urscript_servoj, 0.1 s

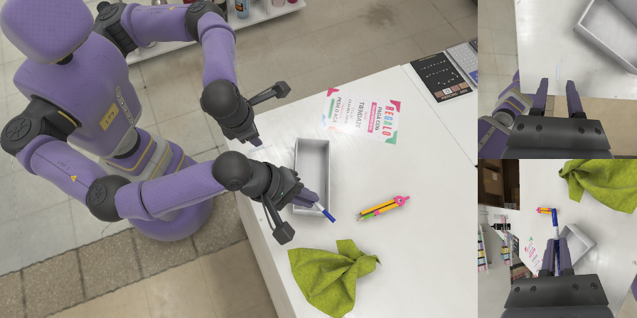R joints 105 16 -78 54 -113 57 82, 611 -49 103, 74 23 -63, -34 -67 -65, 7. L joints 116 12 -90 73 87 -103 101, 455 49 75, 23 23 -94, 68 -73 -1, 28. Torso joints 270. Camera 589 -245 693, -21 34 -92, 91 42 -5
servoj([1.8254, 0.2768, -1.3669, 0.9471, -1.9647, 0.9947, 1.4305]) # right
rq_move(229) # right
servoj([2.0284, 0.2179, -1.5735, 1.2715, 1.5182, -1.8056, 1.7569]) # left
rq_move(150) # left
set_torso([0.270])

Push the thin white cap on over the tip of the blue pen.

servoj([1.7554, 0.2995, -1.2833, 0.9161, -1.9204, 0.7945, 1.3753]) # right
rq_move(255) # right
servoj([1.9853, 0.2085, -1.5942, 1.2944, 1.4781, -1.7695, 1.8174]) # left
